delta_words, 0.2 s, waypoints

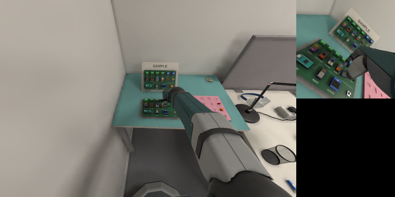R 105 537 418, -5 100 1, 3 0 100, 9, tips 15 29 124, 15 64 126, 6 43 74. Base. Head 83 49. Camera 605, 0 76 65, 100 0 0

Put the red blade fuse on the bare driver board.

R right 0t500499500i500500500m500500500 B518500500 E500500
